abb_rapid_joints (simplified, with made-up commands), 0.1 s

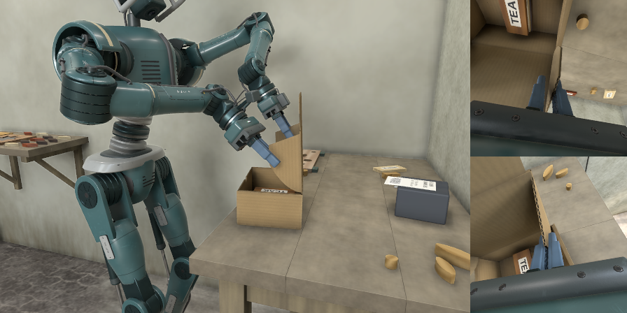R joints 71 43 -88 119 23 -77 84, 527 -143 156, 76 0 -65, -1 -100 0, 2. L joints 114 12 -124 104 -109 61 104, 516 37 184, 55 5 -84, -10 99 -1, 13. Torso joints 467. Base. Camera 747 -858 346, -40 89 -23, 91 41 -1
T_ROB_R: MoveAbsJ [71.0,43.3,-88.3,118.7,23.1,-77.3,83.6], v10, fine, tool0;
T_ROB_R: g_MoveTo 2.2;
T_ROB_L: MoveAbsJ [114.3,12.1,-123.7,103.7,-108.8,61.3,104.5], v10, fine, tool0;
T_ROB_L: g_MoveTo 12.8;
Set_torso [466.6];
Set_base [0.0,0.0,0.0];

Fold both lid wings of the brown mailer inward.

T_ROB_R: MoveAbsJ [65.8,41.4,-92.1,120.8,5.5,-81.6,93.2], v300, fine, tool0;
T_ROB_R: g_MoveTo 0.0;
T_ROB_L: MoveAbsJ [113.2,6.7,-126.9,108.9,-122.2,67.6,124.5], v300, fine, tool0;
T_ROB_L: g_MoveTo 12.0;
Set_torso [465.4];
Set_base [0.2,-0.1,0.0];
